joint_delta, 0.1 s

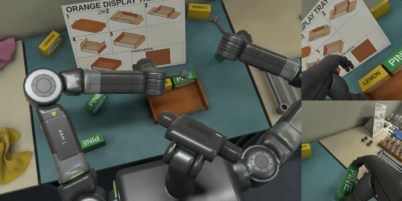R joints 95 62 -78 119 53 -108 123, 500 -341 917, 24 9 -97, 34 -94 0, 85, tips 15 -3 125, 23 98 125, 6 98 125, -10 42 56, -22 41 51. L joints 119 13 -106 113 67 -80 103, 454 -29 888, -1 3 -100, -100 2 1, 66, tips 15 -7 124, 24 -88 125, 6 -88 125, -10 -40 66, -22 -39 60. Torso joints 193. Base. Camera -30 90 1939, 36 -9 -93, -24 -97 1

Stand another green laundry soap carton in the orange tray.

R508549508550516601367486t501516501i499491501m500493500r500500500l500500500 L509615475560471548403525t500514500i500488500m500487500r500500499l500501500 B500500500
